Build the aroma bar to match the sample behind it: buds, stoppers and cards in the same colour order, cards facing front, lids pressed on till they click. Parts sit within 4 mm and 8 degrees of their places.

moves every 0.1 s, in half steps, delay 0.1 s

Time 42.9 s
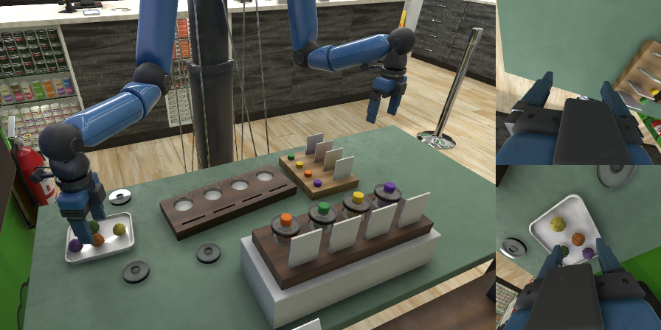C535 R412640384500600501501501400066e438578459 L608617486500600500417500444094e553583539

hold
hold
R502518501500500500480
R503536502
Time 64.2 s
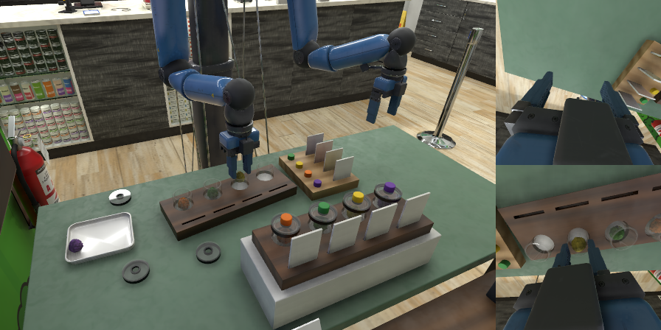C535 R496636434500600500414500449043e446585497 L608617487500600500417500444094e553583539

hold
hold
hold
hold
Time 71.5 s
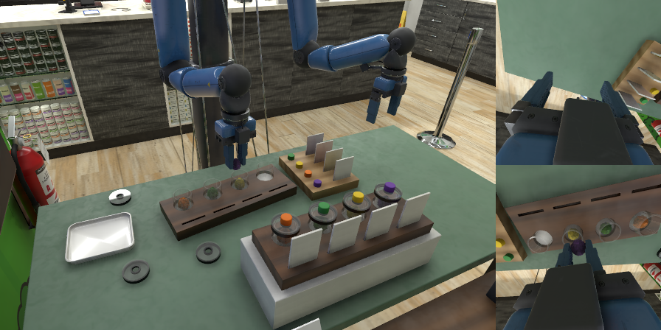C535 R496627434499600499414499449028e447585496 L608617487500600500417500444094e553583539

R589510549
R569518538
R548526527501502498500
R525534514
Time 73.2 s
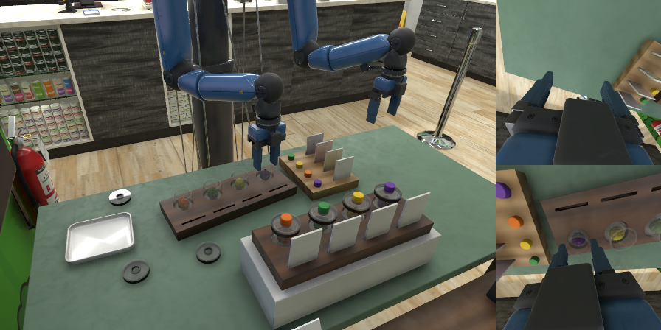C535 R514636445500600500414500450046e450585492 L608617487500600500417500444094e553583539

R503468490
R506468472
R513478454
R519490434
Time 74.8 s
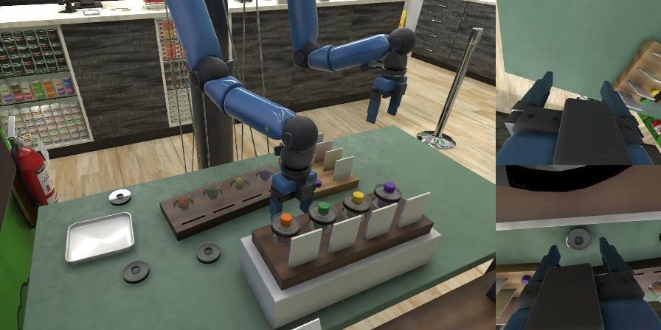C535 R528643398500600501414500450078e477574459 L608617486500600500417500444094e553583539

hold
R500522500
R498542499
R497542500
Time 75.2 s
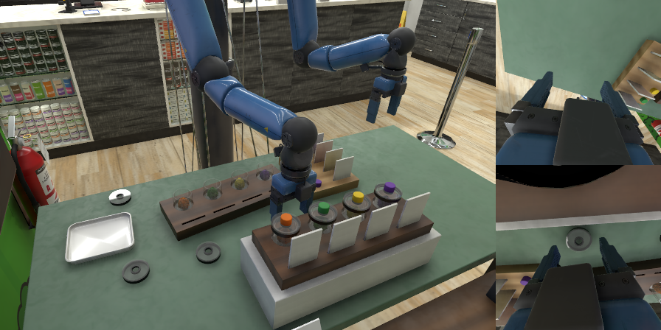C535 R528644398500600500414500450078e477574459 L608617487500600500417500444094e553583539

R500532500
R500518500
hold
R499500502
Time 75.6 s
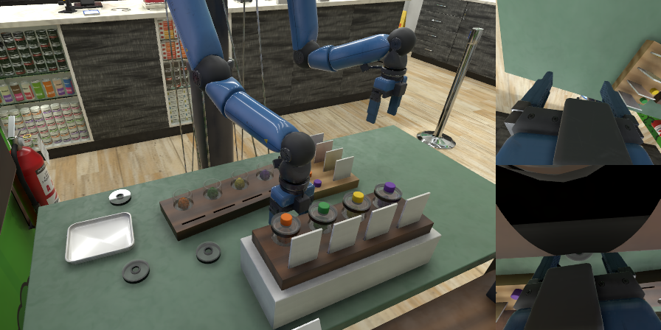C535 R528652398500600500414500450078e478573458 L608617486500600500417500444094e553583539

hold
hold
hold
R500498500500498500460
R500498500500498500460
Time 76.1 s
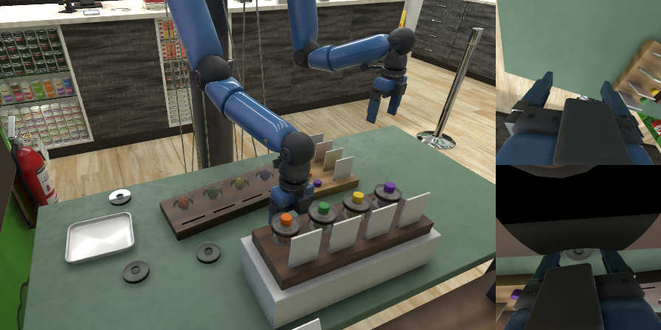C535 R527652398500600500414500450078e478573458 L608617487500600500417500444094e553583539

R499500502500500500460
hold
hold
R500498500500500500460
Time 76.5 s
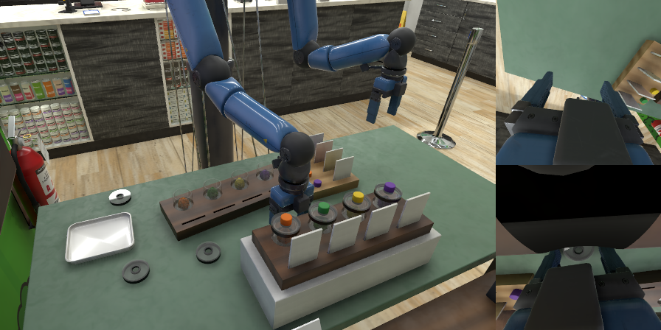C535 R527652398500600500414500449060e478573458 L608617487500600500417500444094e553583539

R500500500500500500490
R500500500500500500490
R500488503500500500490
R499470504
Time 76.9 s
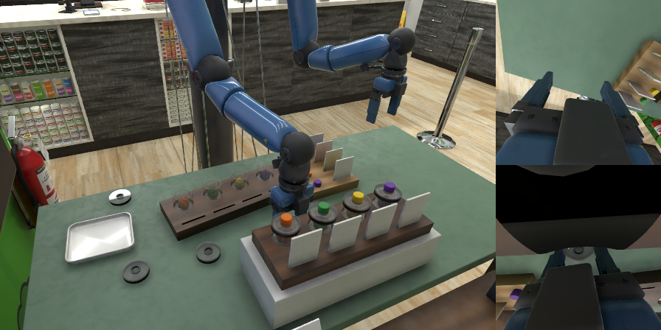C535 R527651399500600500414500449057e478574459 L608617486500600500417500444094e553583539

R496456515
R490450535
R483450558
R478454577
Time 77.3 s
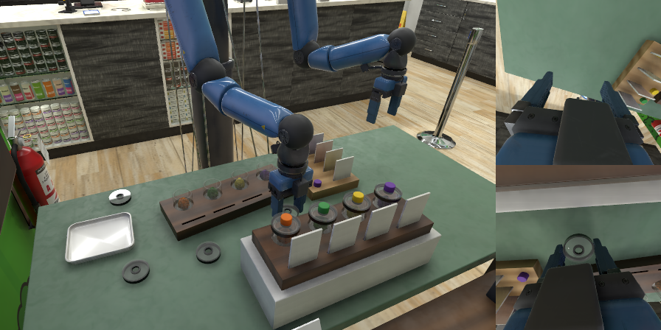C535 R526642404500600500414500449057e475576463 L608617486500600500417500444094e553583539

R474458589
R473464593
R475470594
R473476596
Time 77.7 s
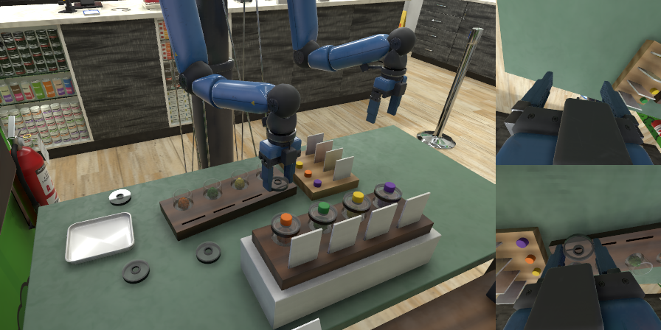C535 R521633423500600499414500449057e465582477 L608617487500600500417500444094e553583539

R476484590
R477492578
R482502559
R491514538
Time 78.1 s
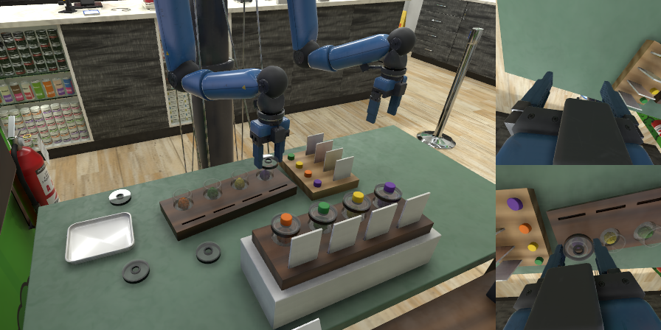C535 R515630441500600500414500449057e454585489 L608617487500600500417500444094e553583539

R495518519
R497510508
hold
hold
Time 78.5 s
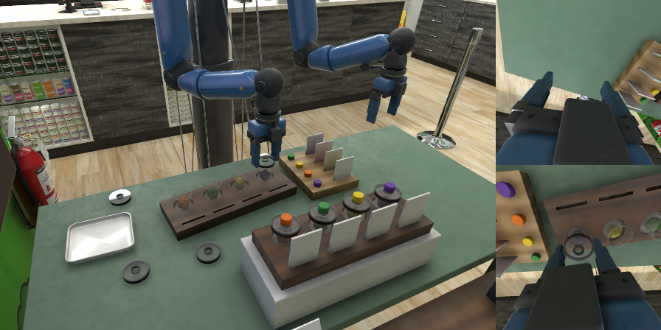C535 R514633445500600500414500449057e450585492 L608617486500600500417500444094e553583539

hold
R500508503
R502516504
R500518503
R500518500
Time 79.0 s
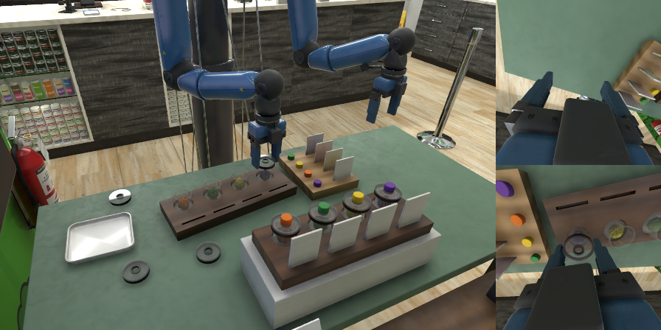C535 R514634445500600500414500449057e450585492 L608617487500600500417500444094e553583539

R500518500
R499518502
hold
R499506502
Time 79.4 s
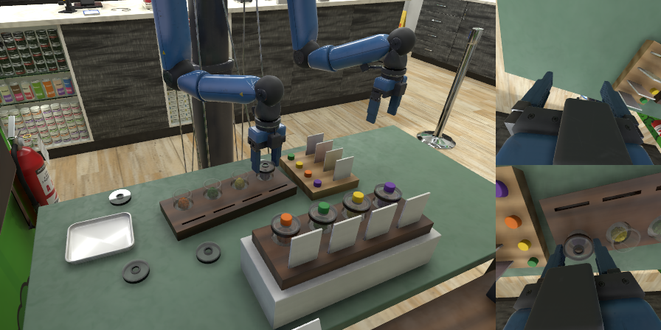C535 R514638445500600500414500449057e450585492 L608617486500600500417500444094e553583539

R499498502
R499488502
R500486500
hold
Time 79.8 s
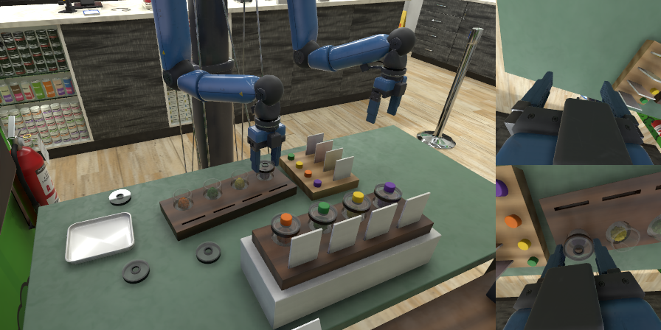C535 R514637445500600500414500449057e450585492 L608617487500600500417500444094e553583539

hold
hold
R500506500
R500512500
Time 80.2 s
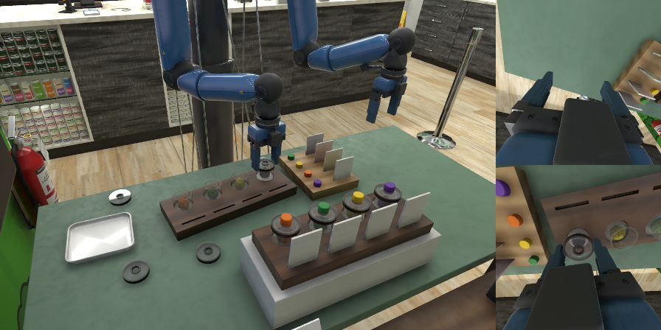C535 R514636445500600500414500449057e450585492 L608617487500600500417500444094e553583539

R500508500
R500502500
hold
hold
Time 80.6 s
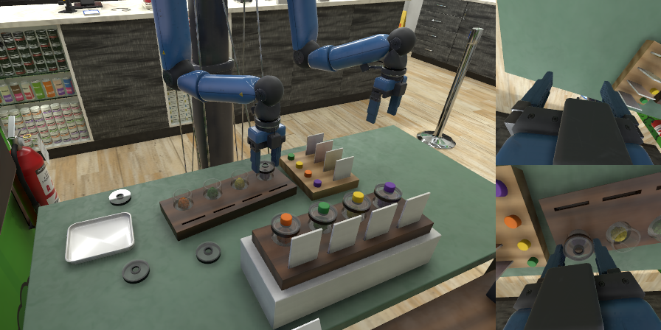C535 R514638445500600500414500449057e450585492 L608617487500600500417500444094e553583539

R500500500500500500522
hold
hold
hold
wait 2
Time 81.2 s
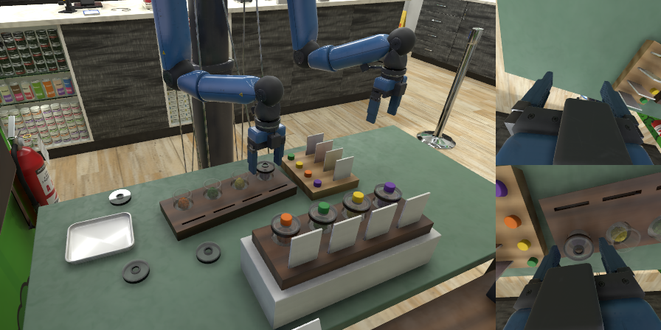C535 R514638445500600500414500449079e450585492 L608617487500600500417500444094e553583539

R500490500
R498470499
R491460488
R481464472
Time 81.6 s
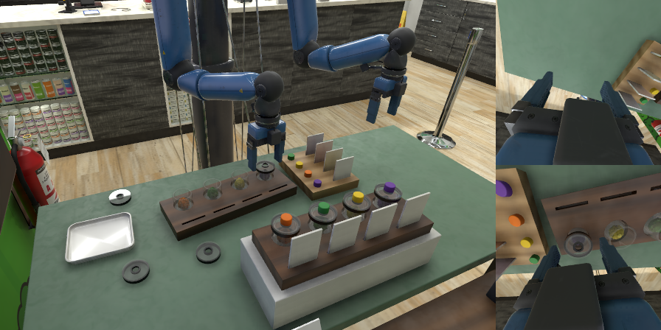C535 R514633444500600500414500449079e450585492 L608617487500600500417500444094e553583539

R466474456
R449482438
R437490425
R430498420
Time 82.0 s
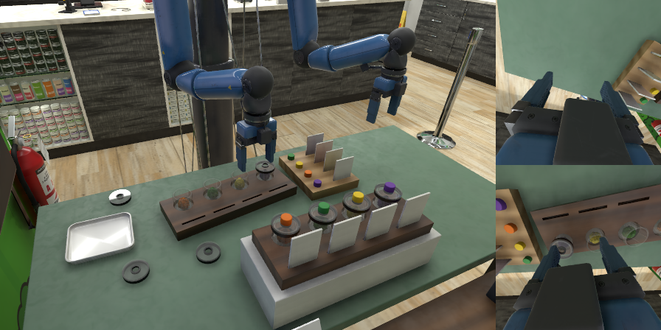C535 R505628434500600500414501449079e451585491 L608617487500600500417500444094e553583539

R427506421
R427510421
R427510421
R426510422
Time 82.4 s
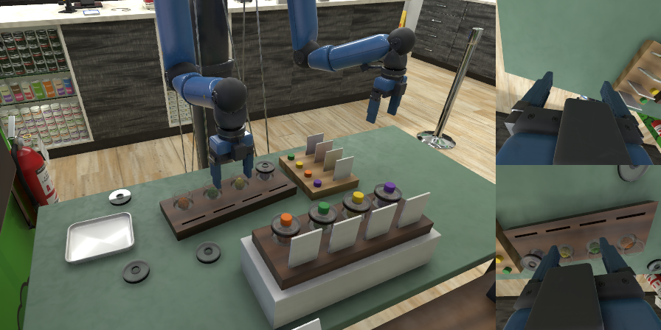C535 R490630416501600501414501449079e453585487 L608617487500600500417500444094e553583539

R425510421
R425510421
R426510422
R426510422
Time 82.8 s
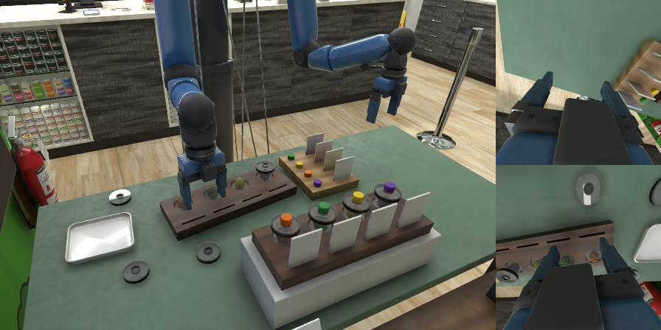C535 R473632399501600501414501449079e454584477 L608617487500600500417500444094e553583539

R426510422
R425510421
R425510421
R426510422
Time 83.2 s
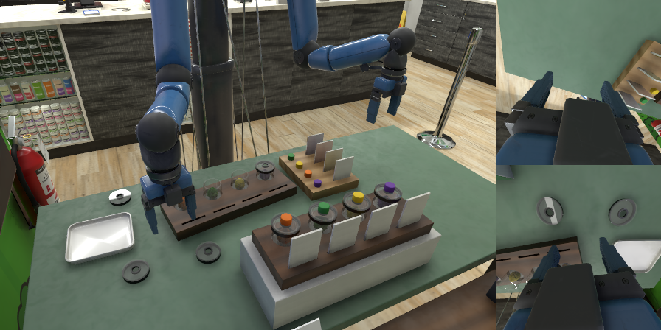C535 R457634382501600501414501449079e452580463 L608617487500600500417500444094e553583539

R432514427
R440520433
R455528450
R473532469
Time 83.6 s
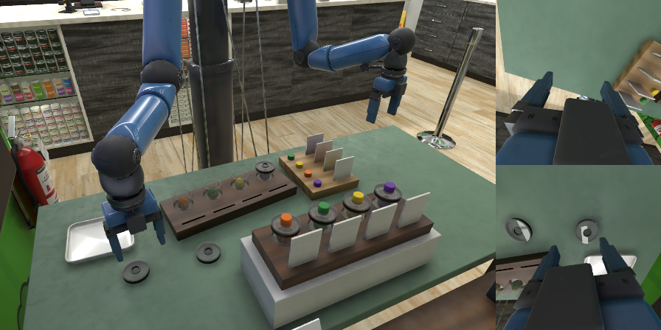C535 R442639366500600501414501449079e447572445 L608617486500600500417500444094e553583539

R487526487
hold
R502502501
hold
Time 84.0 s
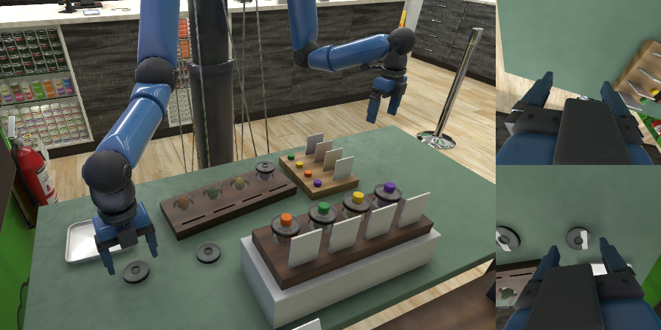C535 R441643364500600500414500449079e446570443 L608617486500600500417500444094e553583539

hold
R498520499
R498540499
R500542500
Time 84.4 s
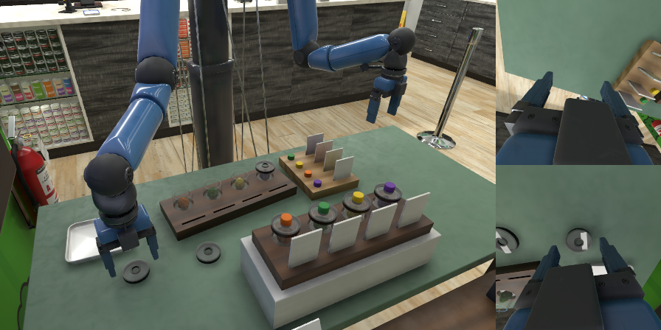C535 R441646364500600500414500449079e446570442 L608617487500600500417500444094e553583539

R500532500
R502518501
hold
R500500500
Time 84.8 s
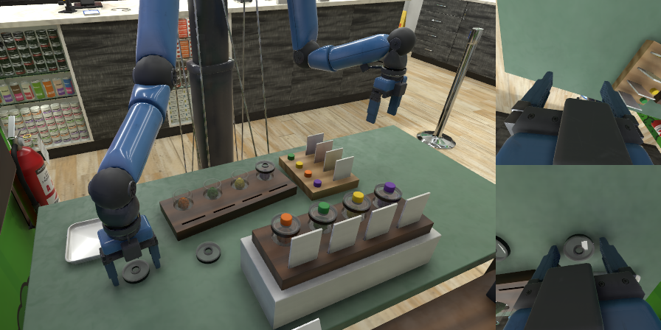C535 R441652364500600500414500449079e446568440 L608617486500600500417500444094e553583539

hold
hold
R500498500500500500460
R500498500500500500460
R500500500500500500460
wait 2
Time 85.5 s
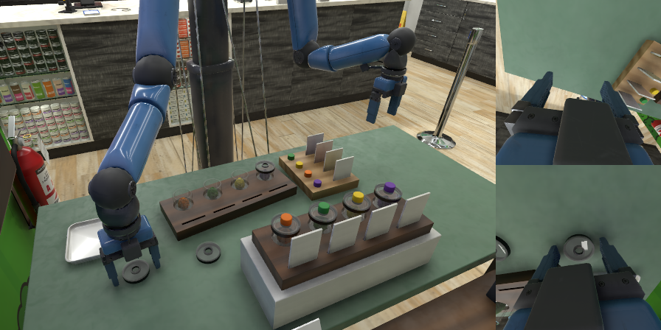C535 R441652364500600500414500449079e446568440 L608617486500600500417500444094e553583539

R499498502500500500460
R499498502500500500460
R500500500500500500490
R502496501500500500490
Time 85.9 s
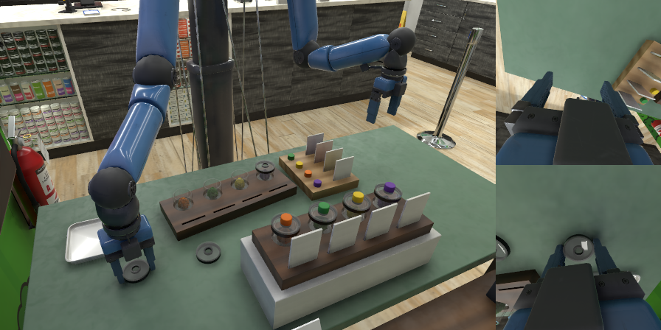C535 R441652364500600500414500449056e446568440 L608617486500600500417500444094e553583539

R502480504500500500490
R503462510
R511452529
R518448549
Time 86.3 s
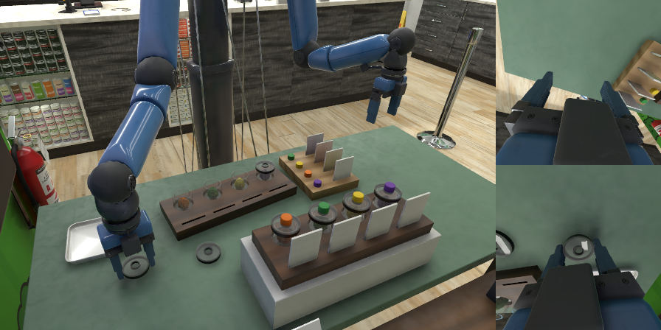C535 R441648365500600500414500449056e446570443 L608617486500600500417500444094e553583539

R526452571
R531456587
R535464595
R536470597
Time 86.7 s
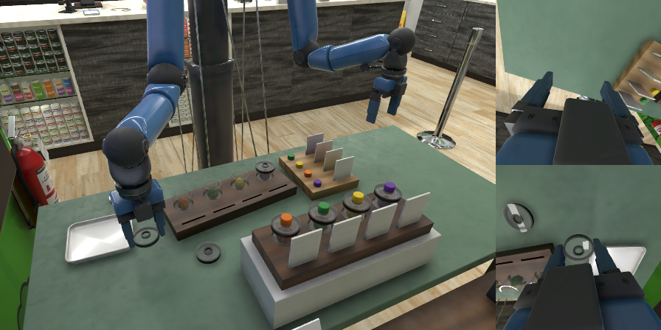C535 R447636382500600499414499449056e449581465 L608617487500600500417500444094e553583539

R536474597
R536480597
R535488585
R532496573
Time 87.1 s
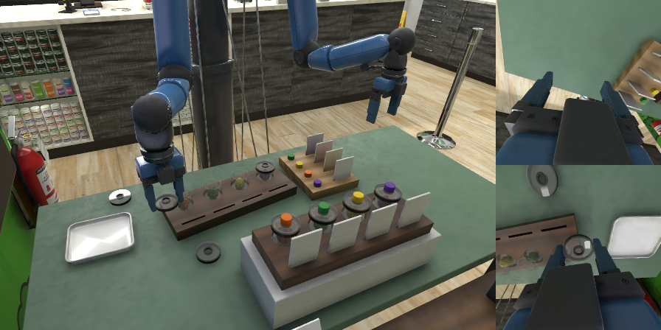C535 R455630403500600500414499449056e450585484 L608617487500600500417500444094e553583539

R523510551
R515520529
R507514513
hold
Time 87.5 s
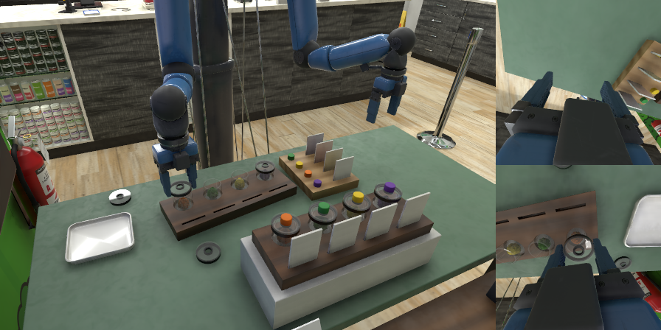C535 R459632412500600500414500449056e450585490 L608617487500600500417500444094e553583539

hold
hold
R499508502
R500518503
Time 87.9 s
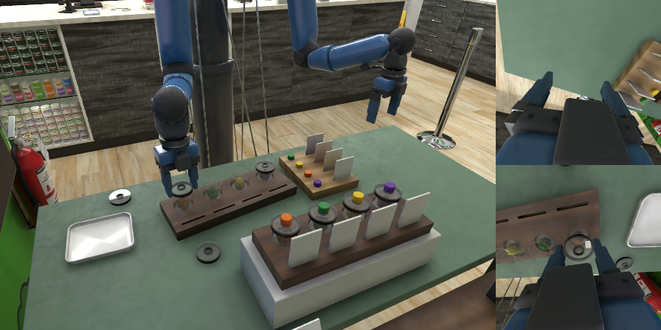C535 R460633412500600500414500449056e450585491 L608617486500600500417500444094e553583539

R500520503
R500516500
R498516499
R499516502
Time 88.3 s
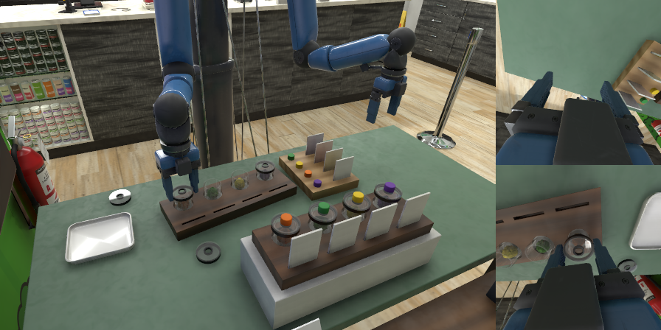C535 R460637413500600500414500449056e450585492 L608617487500600500417500444094e553583539

R500510500
hold
R500498500
R500490500
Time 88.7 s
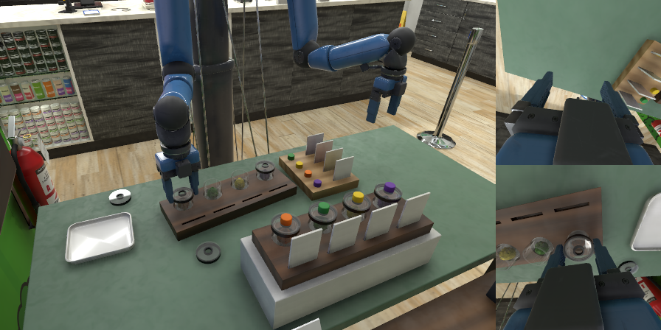C535 R459638413500600500414500449056e450585491 L608617487500600500417500444094e553583539

R500488500
hold
hold
hold
